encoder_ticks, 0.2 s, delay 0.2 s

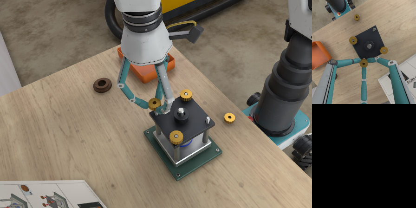R joints 109 12 -84 66 -83 102 -158, 606 55 149, 0 1 -100, 83 55 0, 22, tips 0 -18 198, 14 9 198, -15 9 199. Torso joints 256. Camera 750 373 594, -26 -56 -79, -86 51 -8
3286,2181,1088,2794,1108,3206,246,22,0,-18,198,14,9,198,-15,9,199,256

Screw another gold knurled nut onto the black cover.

3283,2182,1088,2797,1108,3205,226,7,0,-5,194,-2,-1,192,2,-1,192,257
